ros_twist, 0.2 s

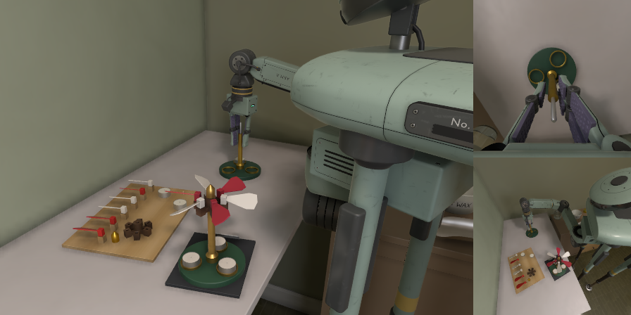R 695 -161 972, 1 0 -100, 98 19 1, 23. Base. Camera -108 551 1362, 70 -60 -39, -65 -76 1

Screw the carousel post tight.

twist: {linear: {x: 0.000, y: 0.000, z: 0.000}, angular: {x: 0.00, y: 0.00, z: -0.03}}
gripper: {position: 0.000}
cmd_vel: {linear: {x: 0.000, y: 0.000}, angular: {z: 0.00}}
